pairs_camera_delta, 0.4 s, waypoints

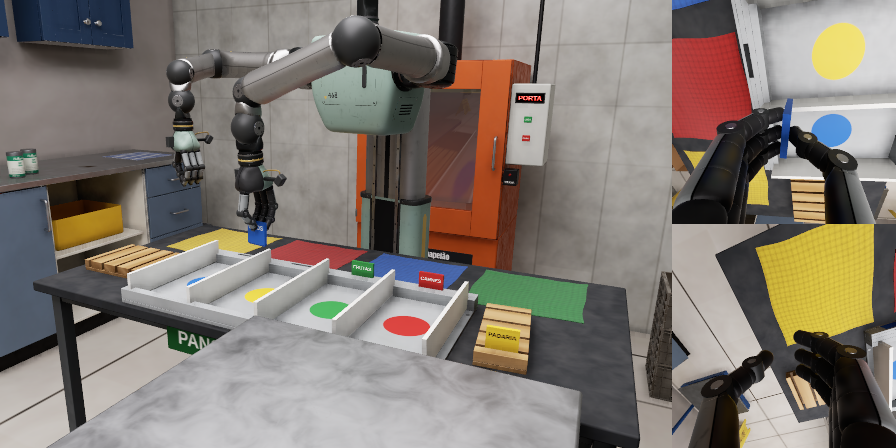R -458 -139 1612, -1 97 25, 74 17 -65, 24, tips 0 -22 145, 23 20 147, 0 20 146, -23 20 147. L -194 -2 1290, 5 95 32, -58 29 -76, 1, tips 0 12 144, 23 -7 146, 0 -7 146, -23 -7 146. Base. Camera 460, 1 -97 -25

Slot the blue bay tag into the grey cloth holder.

R: position x=+0 y=+0 z=+0 grip=+1 thumb thumb_x=+0 thumb_y=+0 thumb_z=+0 index index_x=+0 index_y=+0 index_z=+0 middle middle_x=+0 middle_y=+0 middle_z=+0 ring ring_x=+0 ring_y=+0 ring_z=+0 | L: position x=-39 y=-19 z=+86 rotation rx=+0.7 ry=-7.9 rz=-2.1 grip=-1 thumb thumb_x=+0 thumb_y=-29 thumb_z=-17 index index_x=+0 index_y=+17 index_z=-9 middle middle_x=+0 middle_y=+20 middle_z=-10 ring ring_x=+0 ring_y=+18 ring_z=-9 | base forward=+0 left=+0 turn_left=+0.0
